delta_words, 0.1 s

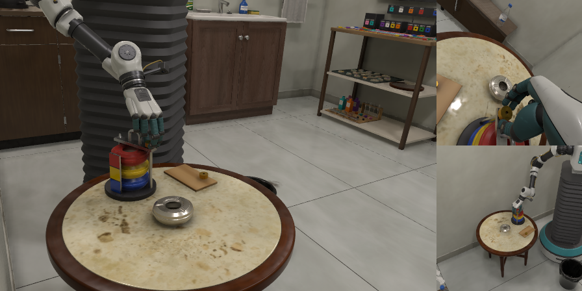R -153 373 915, 0 100 0, 59 0 -80, 23, tips 15 27 124, 24 66 126, 6 66 125, -10 41 66, -22 39 60. Base. Camera 1030, 2 38 93, 100 -6 0

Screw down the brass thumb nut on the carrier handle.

R up 1 cw 2 close 17t500503500i500497500m500497500r500500500l500500500 B500500500
